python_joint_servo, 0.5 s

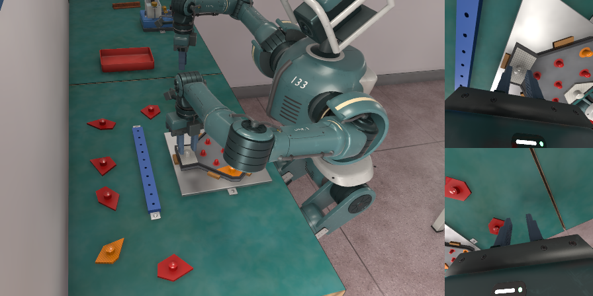R joints 137 87 -121 122 -79 103 -125, 329 -383 108, -1 0 -100, -34 -94 0, 30. L joints 103 16 -99 102 -78 82 6, 395 3 53, 0 0 -100, -98 -21 0, 28. Torso joints 254. Base. Camera 588 813 762, -26 -72 -64, -96 28 8
right.servo_j([2.390, 1.513, -2.103, 2.130, -1.378, 1.795, -2.173])
right.gripper.move(0.030)
left.servo_j([1.806, 0.287, -1.726, 1.789, -1.368, 1.439, 0.108])
left.gripper.move(0.028)
torso.move(0.254)
base.move(0.000, 0.000, 0.000)

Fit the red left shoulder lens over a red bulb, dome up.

left.servo_j([1.792, 0.402, -1.681, 1.587, -1.360, 1.436, -0.080])
